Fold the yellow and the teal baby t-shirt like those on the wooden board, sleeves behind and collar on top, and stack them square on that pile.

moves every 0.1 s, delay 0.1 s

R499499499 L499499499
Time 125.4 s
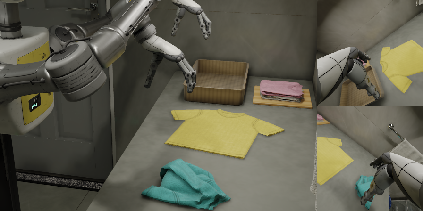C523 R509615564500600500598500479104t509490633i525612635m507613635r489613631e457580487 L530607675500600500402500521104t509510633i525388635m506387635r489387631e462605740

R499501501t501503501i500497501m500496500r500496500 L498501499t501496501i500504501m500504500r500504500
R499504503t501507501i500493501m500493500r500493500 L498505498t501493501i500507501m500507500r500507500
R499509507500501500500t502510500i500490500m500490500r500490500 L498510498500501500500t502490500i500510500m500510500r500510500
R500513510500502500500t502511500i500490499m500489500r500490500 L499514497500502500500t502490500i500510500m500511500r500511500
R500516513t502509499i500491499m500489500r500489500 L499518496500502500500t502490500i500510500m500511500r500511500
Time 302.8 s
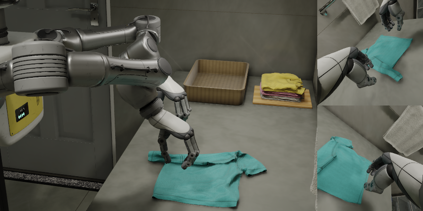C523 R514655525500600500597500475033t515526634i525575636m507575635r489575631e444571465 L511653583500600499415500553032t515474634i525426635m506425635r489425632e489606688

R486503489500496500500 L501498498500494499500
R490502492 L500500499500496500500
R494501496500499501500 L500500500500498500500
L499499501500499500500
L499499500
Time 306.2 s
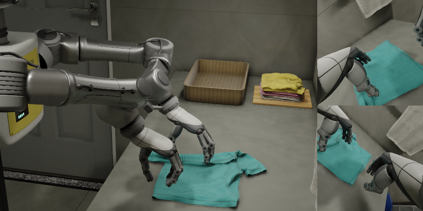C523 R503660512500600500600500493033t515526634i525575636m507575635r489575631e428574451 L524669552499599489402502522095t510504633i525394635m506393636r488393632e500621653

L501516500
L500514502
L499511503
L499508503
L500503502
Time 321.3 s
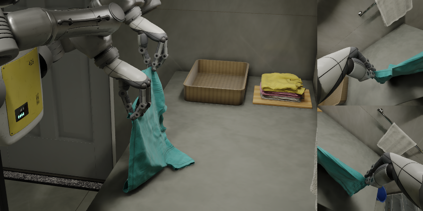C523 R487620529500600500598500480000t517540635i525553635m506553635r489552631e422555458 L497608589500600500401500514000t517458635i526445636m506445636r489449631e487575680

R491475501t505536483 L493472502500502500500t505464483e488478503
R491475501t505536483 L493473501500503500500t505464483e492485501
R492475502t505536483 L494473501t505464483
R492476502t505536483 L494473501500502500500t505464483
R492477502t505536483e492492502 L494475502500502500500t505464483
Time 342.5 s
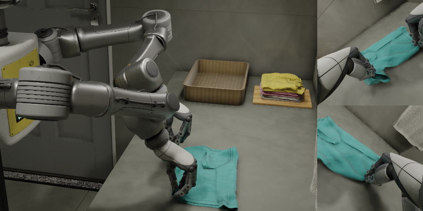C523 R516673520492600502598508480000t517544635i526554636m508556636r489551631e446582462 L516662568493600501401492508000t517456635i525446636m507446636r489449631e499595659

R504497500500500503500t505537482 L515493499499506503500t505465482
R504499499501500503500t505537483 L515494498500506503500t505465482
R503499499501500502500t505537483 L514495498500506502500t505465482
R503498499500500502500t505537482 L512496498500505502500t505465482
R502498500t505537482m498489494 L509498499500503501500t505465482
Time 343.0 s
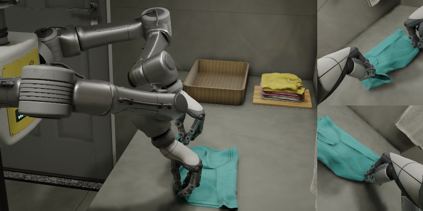C523 R518673520488599503597512480000t517544636i526555636m508556636r489551631e447582463 L523660567488599503402488518000t517456635i525446636m506446636r489449631e498594660

R501499500500500501500t505537482 L506499499500502501500t505465482
R500499500t505537482 Lt505465482
Rt505537482 L500499500t505465482
Rt505537482 Lt505465482
Rt505537482 Lt505465482
Rt505537482 Lt505465482
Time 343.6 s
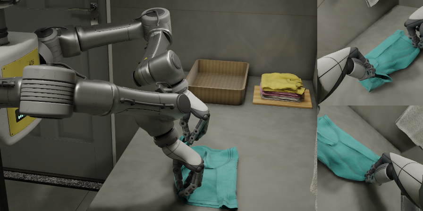C523 R519672519486599503597514480000t517544635i526555636m508556636r489551631e448582463 L526659567486599503403486520000t517456635i525446636m506446636r489449631e498594660

Rt505537482 L501499501500501500500t505465482
R501499500500500501500t505537482 L503499501500502501500t505465482
R502499500501500502500t505537482 L506500501500503502500t505465482
R503499499501500502500t505537482 L509501501500503502500t505465482
R504498499501500503500t505537482 L512501502501504502500t505465482
R505498499500500503500t505537482 L513502501501505503500t505465482
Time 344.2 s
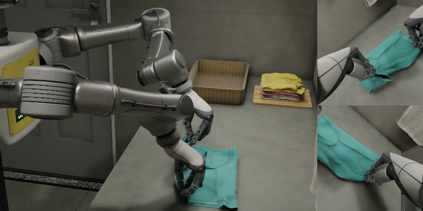C523 R520672519484599504597516480000t517544635i526555636m508556636r489551631e448583463 L528660567484599504404484524000t517456635i525446636m506446636r489449631e498595660

R505499499500500503500t505537482 L513503500501506503500t505465482
R505499499501500503500t505537482 L513504500501506503500t505465482
R505499498501500503500t505537482 L512505500501505503500t505465483
R504500498501500503500t505537482 L512507499501505503500t505465483
R504501499501500503500t505537482 L510507499500505503500t505465483e502503492
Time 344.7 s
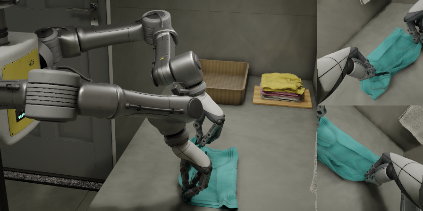C523 R522672518478597505595522480000t517544635i526555636m508556636r489551631e450585465 L536662567479597508408477533000t517456635i525446636m506446636r489449631e499596659

R504501500500500503500t505536482 L509507499500504502500t505465483
R502500500500500502500t505536482 L507506499501503501500t505465483
R501500499500500501500t505536482 L504505500501502501500t505465483
Rt505536482 Lt505465483
Rt505536482 Lt505465483
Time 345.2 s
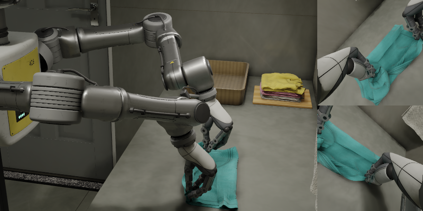C523 R524673518474596506594527481000t517544635i526555636m508556636r489551631e451586466 L540666567475596511412473539000t517456635i525445636m506446636r489449631e500598655

R499499501t505536482 L499499501t505465483
Rt505536482 Lt505465483
Rt505536482 Lt505465483
Rt505536482 Lt505465483
Rt505536482 L500499500500501500500t505465483
R500499500500499501500t505536482 L501500500t505465483
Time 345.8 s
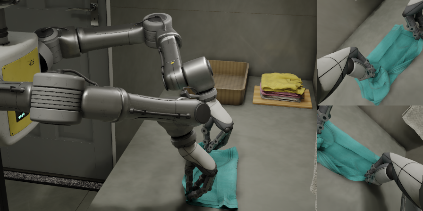C523 R524673518474596506594527481000t517544635i526555636m508556636r489551631e451587466 L540666567475596511412473539000t517456635i525445636m506446636r489449631e500598656

R501499500500498501500t505536482 L502501500500501501500t505465483
R501499500500497501500t505536482 L504502500500502501500t505465483
R502499500500496501500t505536482 L505502499500503501500t505465483
R502499500500496501500t505536482 L506503499501503502500t505465483
R503499500501495502500t505536482 L507504500501503502500t505465483
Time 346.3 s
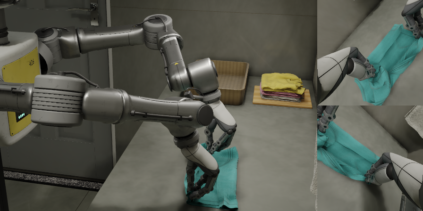C523 R526673517471596504595529486000t517544635i526555636m508556636r489551631e452588466 L543668566473596513414470542000t517456635i525445636m506446636r489449631e500599653

R503499500501494502500t505536482 L507505500501503501500t505465483
R503500500500495502500t505536482 L506505500501503501500t505465483
R502500500500495501500t505536482 L505505500501503501500t505465483
R502500500500495501500t505536482 L505505500500502501500t505465483
R502501500500495501500t505536482 L505505500500501501500t505465483
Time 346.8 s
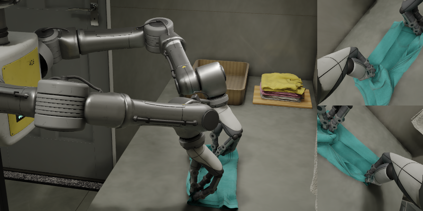C523 R527673517468595502594532496000t517545635i526555636m508556636r489551631e453591466 L547671566472595516417468546000t517456635i525445636m506446636r489449631e501601650

R501501500500496501500t505536482 L504505499501501501500t505465483
R501500500500497501500t505536482 L502503500t505465483
Rt505536482 L501501500500501500500t505465483
R499500501t505536482 Lt505465483
Rt505536482 Lt505465483
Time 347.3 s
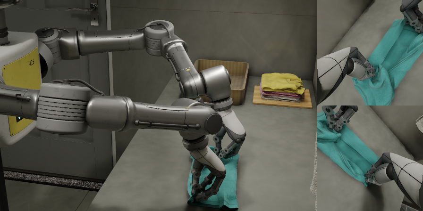C523 R528673517466594500594534500000t517545635i526555636m508556636r489551631e454592467 L549673566471594517418466547000t517456635i525445636m506446636r489449631e501603648

Rt505536482 Lt505465483
Rt505536482 Lt505465483
Rt505536482 Lt505465483
Rt505536482 Lt505465483
Rt505536483 Lt504465483
R500499500500500499500t503524489i497488495m498495497r500505501 L499500500500500499500t502477490i497512495m500503497r500494501
R500499500500501497500t499501497i499507500m499508499r500511500 L500500500499500498500t499499497i499495500m500490500r500489500
R501500500500502495500t497484499i499516500m499515500r500524502 L501500500497500496500t498515499i500484501m500483500r500480500
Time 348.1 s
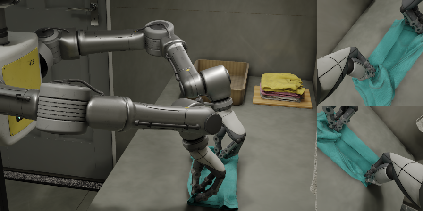C523 R528674517467594500594533500000t517545635i527556636m507557636r489554632e453592467 L549673566472594517418467547000t518455635i526445636m507445635r489446632e501603649

R502500500499502493500t497481499i499516500m499516500r500518501 L502500499496500494500t497519500i499482500m500485500r500485500
R503499500499502492500t497482500i499515499r500511499 L502500498496500493500t497518501i500483500m500488500r500491500
R504499500500503491500t499493500i499506499m500504500 L504500497495500492500t499507500i500493499r500495500
R505500500500503490500t500499500i500502499 L505500497495500491500t500501500i500499499m500497500
R506500499500503490500 L505500497495500491500
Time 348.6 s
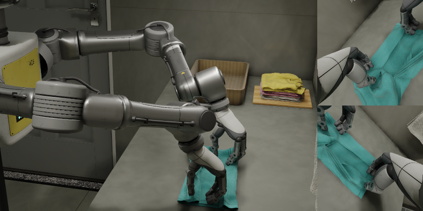C523 R531674516479598501598521496032t515526634i525574635m506574635r488574631e452590465 L551673564482598510415479549032t515473634i525425636m507427635r488428632e501605652

R506499499499503490500 L505499497495500491500
R507498499499503490500 L506499497495500492500e500507505
R508498499499503490500 L507499496495500492500e500507502
R508499499499503490500 L509499495495500491500
R508500499499502491500 L508500496495500492500
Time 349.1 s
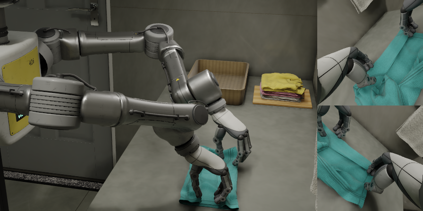C523 R536674516497600500599503490031t515527634i525574635m507574635r488574631e451588465 L555673562498600502413497550031t515473634i525426635m507426635r488426632e500608656

R508499499499502493500 L507499497496500493500
R505499500499502494500 L506498497497500495500
R503498500499501496500e503500504 L503499498498500497500
R502498500500501498500 L501499499499500498500
hold
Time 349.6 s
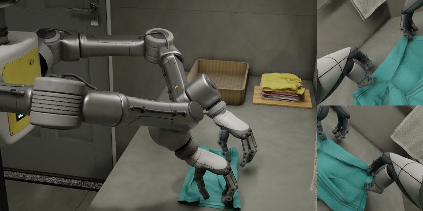C523 R540674515510599499599490487031t515527634i525574635m507574635r488574631e452588466 L560673559509600495414510550031t515473634i525426635m507426635r488426632e500613657

R499499500
hold
L499498501
R498496501500501500500 L499495501500501500500
R496492501500502500500 L499491501500502500500
R495487501500504501500 L499486502499504500500
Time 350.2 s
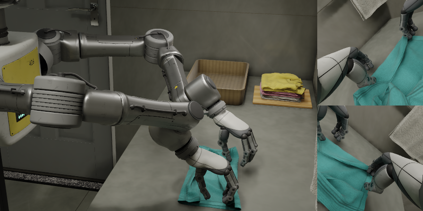C523 R540673515510599499598490485031t515527634i525574635m507574635r488574631e451587465 L560672559509599495414510551031t515473634i525426635m507426635r488426632e500612658

R494484501500506502500 L498483504499506500500
R494483501500509501500 L497482506500509500500
R494483501500511501500 L496482507500512500500e498484510
R494483500500512501500 L495482509500513500500e496482511
R494484500500513501500 L494484511500513500500e496483512
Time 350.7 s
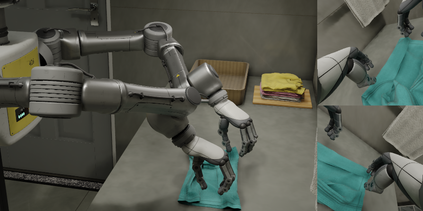C523 R538666515508600498596492473031t515527634i525574635m507574635r488574631e451582467 L559664561508599493422511562031t515473634i525426635m507426635r488426632e499606662

R495486499500513502500 L492487513500513500500
R497484499500512501500 L492484514500513500500
R496489499500511501500 L492490515500512500500
R497491498500509501500 L493492514500510500500
R498494498500507501500 L494495511500507501500
